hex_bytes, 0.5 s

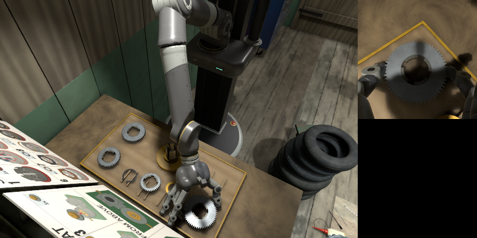R 83 827 279, 18 77 -61, -95 -2 -30, 108, tips 0 -69 176, 30 110 169, 0 62 178, -30 121 160. Camera 861, 1 77 63, 100 -2 0

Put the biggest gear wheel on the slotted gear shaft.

8DB8046C07BB80383C63980080080080078B83D8008008008007D4820
